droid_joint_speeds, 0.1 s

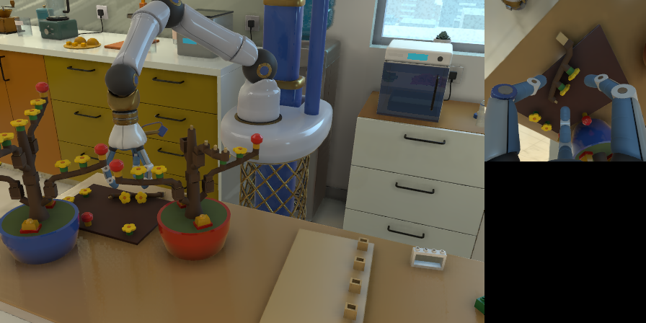R joints 54 55 56 90 -47 58 -7, 571 -145 67, 8 6 -99, 93 36 10, 68, tips 0 -42 147, 36 21 147, -36 21 147. Torso joints 503. Base. Camera 1382 490 585, -84 -35 -42, -39 92 1

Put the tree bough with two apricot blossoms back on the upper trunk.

[-0.09, 0.08, -0.08, -0.02, -0.05, -0.08, 0.05, 0.52, 0.000, 0.000, 0.000, 0.000, 0.000, 0.000, 0.000, 0.000, 0.000, 0.000, 0.000, 0.000, 0.00]
